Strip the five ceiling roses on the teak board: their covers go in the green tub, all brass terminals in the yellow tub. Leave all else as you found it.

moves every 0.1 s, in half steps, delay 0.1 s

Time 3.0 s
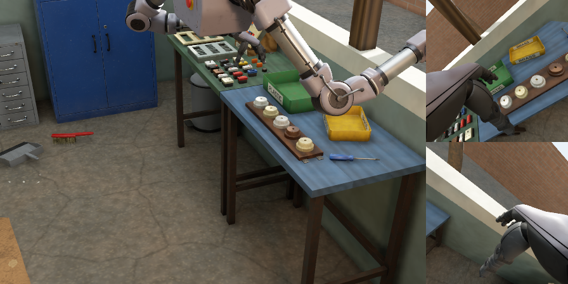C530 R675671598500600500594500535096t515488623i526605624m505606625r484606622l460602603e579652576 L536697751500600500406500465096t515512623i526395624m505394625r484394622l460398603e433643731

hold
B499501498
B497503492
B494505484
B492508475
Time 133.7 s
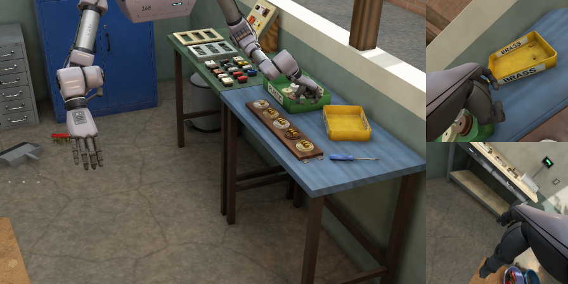C530 R410702585500600500542500409096t515488623i526605624m505606625r484606622l460602603e381683680 L590740747500600500404500472012t516473608i523434609m505457574r489460566l473462559e526689815

L399502568501486502500
L399504568501486502500
L400506566501486502500
L406510561500486500500
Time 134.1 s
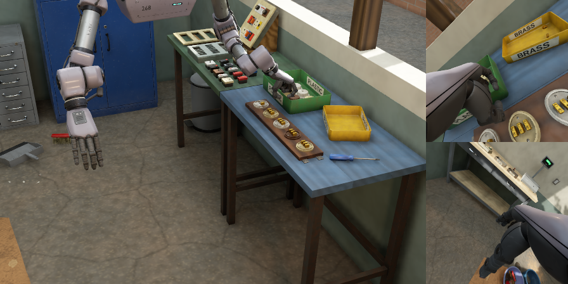C530 R410702585500600500542500409096t515488623i526605624m505606625r484606622l460602603e381683680 L571740760500600500407500463012t516473608i523434609m505457574r489460566l473462559e511688825

L423524549500486500500
L444540537501484502500
L473548518501482502500
L492548506500482500500
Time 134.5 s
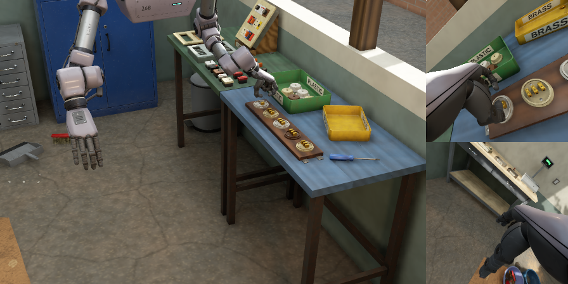C530 R410702585500600500542500409096t515488623i526605624m505606625r484606622l460602603e381683680 L554745771500600500412500453012t516473608i523434609m505457574r489460566l473462559e491685829

L499538498500488500500
L500524500
L500512500
hold
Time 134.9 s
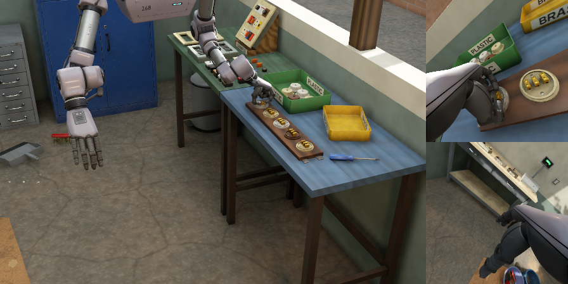C530 R410701585500600500542500409096t515488623i526605624m505606625r484606622l460602603e381683680 L553754772500600500416500446012t516473608i523434609m505457574r489460566l473462559e489687825

hold
hold
L501504502t500499500i500501500
L502508499t500496500i500505500
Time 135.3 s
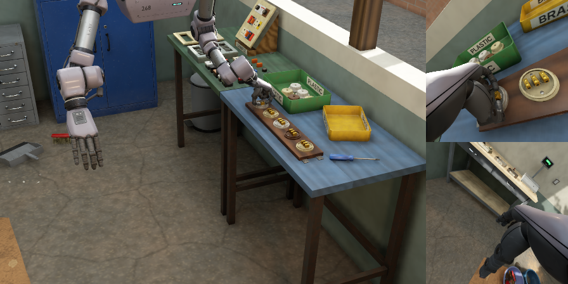C530 R410702585500600500542500409096t515488623i526605624m505606625r484606622l460602603e381683680 L553754772500600500416500446012t516473608i523435609m505457574r489460566l473462559e489688825

L500506500t500496500
Li500504501
L498506501i499504501
Lt500502500i500504500
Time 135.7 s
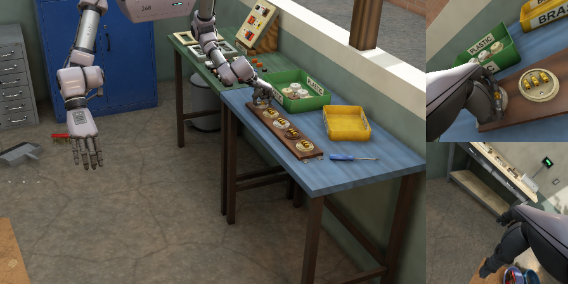C530 R410702585500600500542500409096t515488623i526605624m505606625r484606622l460602603e381683680 L553754771500600500416500446007t515470608i522440609m505457574r489460566l473462559e489688825

L498508501i499505500
Lt501492498i500506497m500500499r500500499l500500499
Lt502483493i499512492m500500497r500500497l500500497
L496506500t504476489i499517488
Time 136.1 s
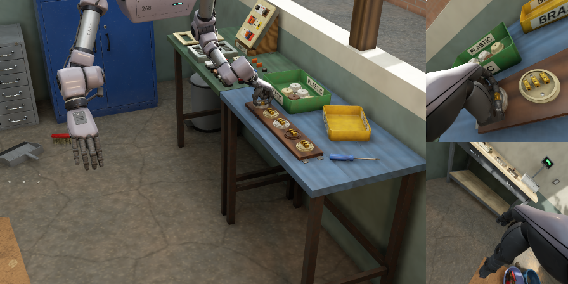C530 R410702585500600500542500409096t515488623i526605624m505606625r484606622l460602603e381683680 L554755772500600500416500446005t515470608i522443609m505456573r489460565l473462558e489688825

L496500502t504478489m500500497r500500497l500500498
L498494501t504478489i499519488m500500497r500500497l500500498
L498490501i499520487m500500497l500500498
L498484501m500500497r500500497l500500498
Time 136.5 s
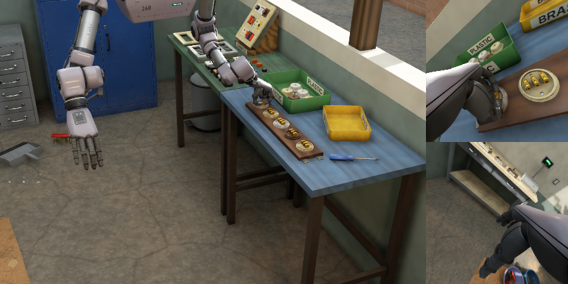C530 R410701585500600500542500409096t515488623i526605624m505606625r484606622l460602603e381683680 L553754771500600500416500446004t515468608i522442610m505456569r489460561l473462555e489688825

L498472501500506500500i499521484m500500497l500499498
L501458502500512500500m500500497r500499497l500499498
L508446499500514500500
L521444489500516500500m500499497r500499498l500499498
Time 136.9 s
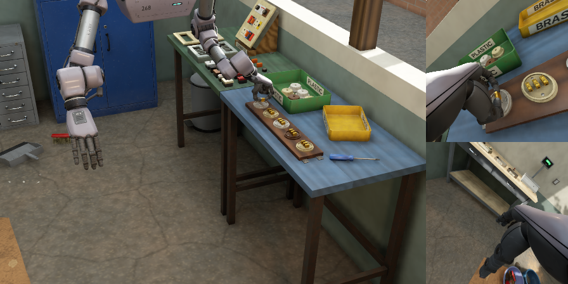C530 R410701585500600500542500409096t515488623i526605624m505606625r484606622l460602603e381683680 L553748772500600500413500451003t515467608i522441611m505456565r488459558l473461553e489686827

L552456469500516500500
L581476451500514500500
L602488438500512500500r500499499l500499500
L607496436500512500500
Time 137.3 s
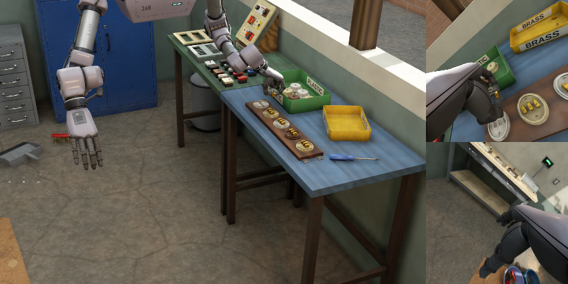C530 R410702585500600500542500409096t515488623i526605624m505606625r484606622l460602603e381683680 L566740764500600500408500461003t515467608i522441611m505455563r488458557l472460551e504686828

L607500436500512500500
L607500436500512500500
L608500433499514498500
L610498432499516498500
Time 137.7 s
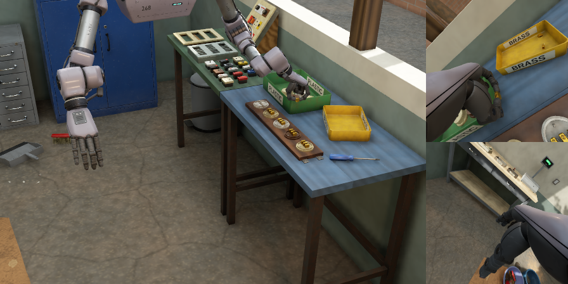C530 R410702585500600500542500409096t515488623i526605624m505606625r484606622l460602603e381683680 L590740750499600501405499469003t515467608i522441611m505455563r488457556l472460551e527688817

L607500436499516498500t504480489i499522482
L611500434499516498500
L606500434499514498500
L607502431499518498500
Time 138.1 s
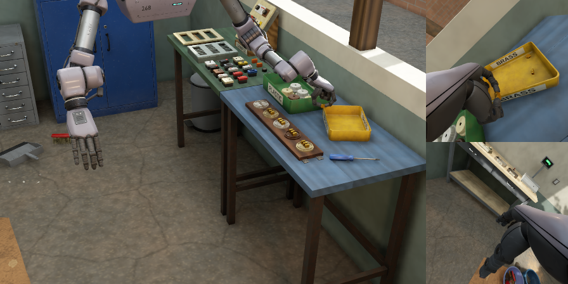C530 R410702585500600500542500409096t515488623i526605624m505606625r484606622l460602603e381683680 L614740736499600500402500480003t515467608i522441611m505455563r488457556l472460551e541688801

L607506431499528498500
L598514440499534498500
L570544456499528498500
L537570475499518498500
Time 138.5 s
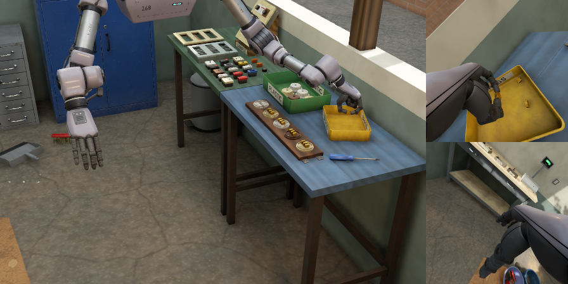C530 R410701585500600500542500409096t515488623i526605624m505606625r484606622l460602603e381683680 L636742722499600500400499500003t515467608i522441611m505455563r488457556l472460551e550686780

L509578490499510498500
L498564496
L496548500
L497530499
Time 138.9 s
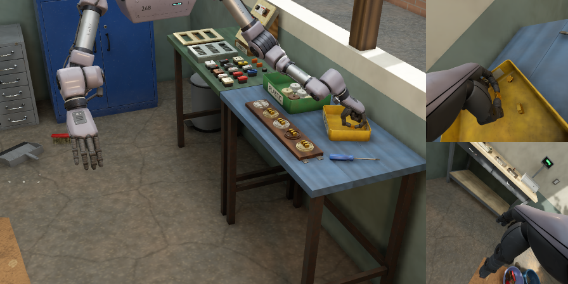C530 R410702585500600500542500409096t515488623i526605624m505606625r484606622l460602603e381683680 L639757720499600500400499506003t515467608i522441611m505455563r488457556l472460551e550685766

L497514499
hold
hold
hold
Lt502490496i499513492
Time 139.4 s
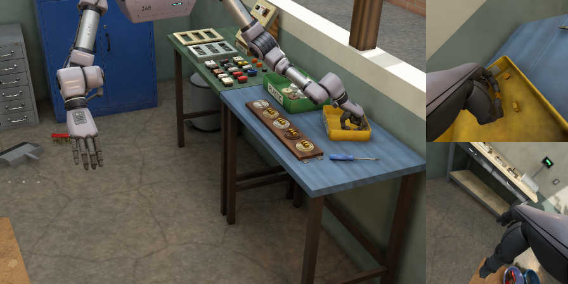C530 R410702585500600500542500409096t515488623i526605624m505606625r484606622l460602603e381683680 L639759720500600500400500506003t515467608i522441611m505455563r488457556l472460551e550685765

Lt500499500i500501500
L500500500500498500500t500501500i500499500
L501498502
L500488500t500501499i500499499
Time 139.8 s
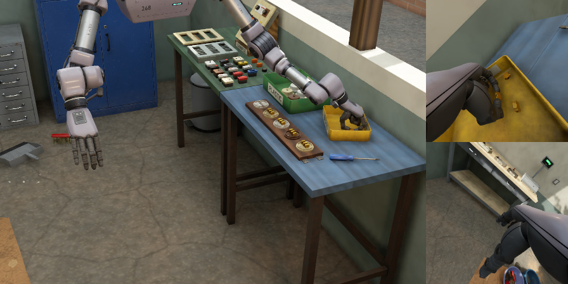C530 R410702585500600500542500409096t515488623i526605624m505606625r484606622l460602603e381683680 L639759720500600500400500505006t514468608i522440611m505455563r488457556l472460551e549685765

L500474500t500501500
L500458500t500505500i500495500m500500501
L499448503500498500500t501506500i501494499m500501505r500502505l500502504
L484438509500488500500t501504500m500500506r500501505l501503505
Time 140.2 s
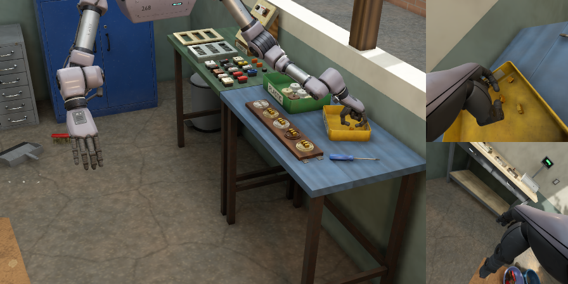C530 R410701585500600500542500409096t515488623i526605624m505606625r484606622l460602603e381683680 L639752720500600500400500505010t515472608i522436611m505455563r488458556l472460551e550685769

L462436519501478502500t501500500i500499499m500500506r500500506l501502506
L430460531501474502500m500500506r500501505l500501504
L405482542501474502500m500501505r500501505l500500503
L391498550501478502500r500501503
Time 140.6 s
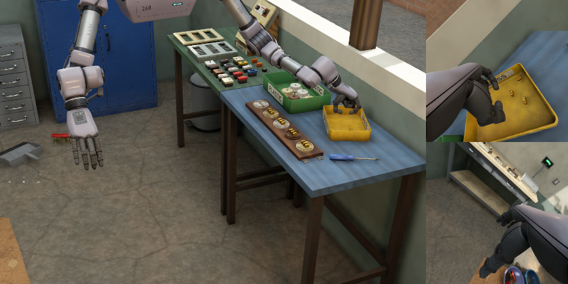C530 R410701585500600500542500409096t515488623i526605624m505606625r484606622l460602603e381683680 L625741726500600500401500487013t516473608i523434610m505456573r489460565l473463559e546689785

L390502553501482502500
L389502551501484502500
L393502549501486502500
L393502549501486502500
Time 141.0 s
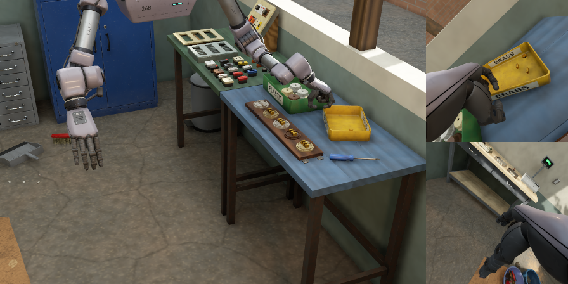C530 R410701585500600500542500409096t515488623i526605624m505606625r484606622l460602603e381683680 L602740737500600500403500475012t516473608i523434610m505457574r489460566l473462559e534692801

L391502550501486502500
L389504551501484502500
L391504550500484500500
L394504547500486500500
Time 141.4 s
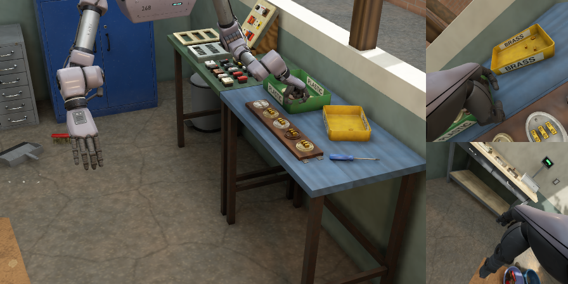C530 R410702585500600500542500409096t515488623i526605624m505606625r484606622l460602603e381683680 L581740746500600500406500466012t516473608i523434610m505457574r489460566l473462559e521694809

L397510545501490502500
L416526537501488502500
L442542528501484502500
L471550513500480500500
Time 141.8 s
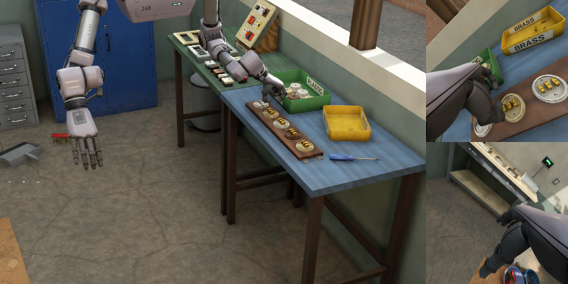C530 R410702585500600500542500409096t515488623i526605624m505606625r484606622l460602603e381683680 L561744755500600500410500457012t516473608i523434610m505457574r489460566l473462559e498694814

L491548504500478500500
L500536500500484500500
L502522499
L500512500
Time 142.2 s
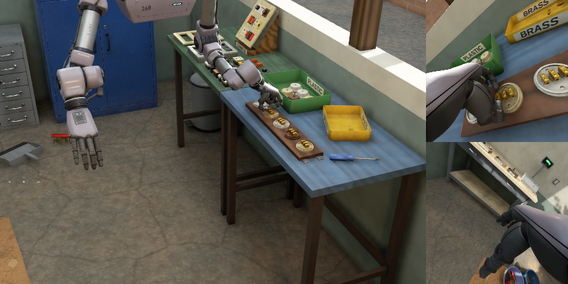C530 R410701585500600500542500409096t515488623i526605624m505606625r484606622l460602603e381683680 L559753756500600500416500446012t516473608i523434610m505457574r489460566l473462559e493696811

hold
L500500500
hold
Lt500499500i500502500
L500504500t500496500i500505500
L500508500
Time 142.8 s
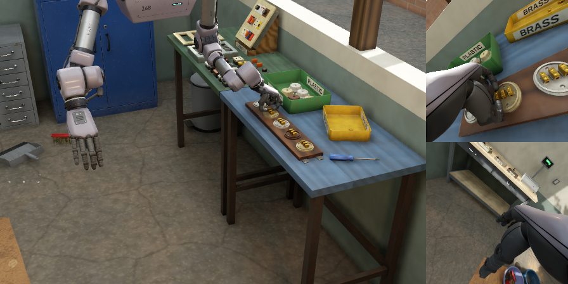C530 R410702585500600500542500409096t515488623i526605624m505606625r484606622l460602603e381683680 L559754756500600500416500446011t516472608i522435610m505457574r489460566l473462559e493696810

Lt500497500i500505500
L497506499t500502500i500504500
Li500504500
Lt500502500i500501500
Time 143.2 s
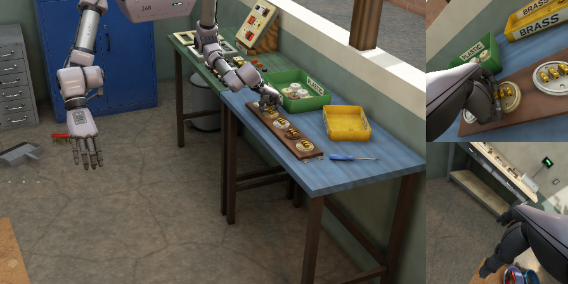C530 R410702585500600500542500409096t515488623i526605624m505606625r484606622l460602603e381683680 L559755756501600500416501446006t515470607i522441609m505457574r489460566l473462559e493696810

Lt501492498i500507496m500500499r500500499l500500499
Lt502483494i499514492m500500497r500500497l500500497
L498504501t503478490i499519487
Lm500500497r500500497l500500498
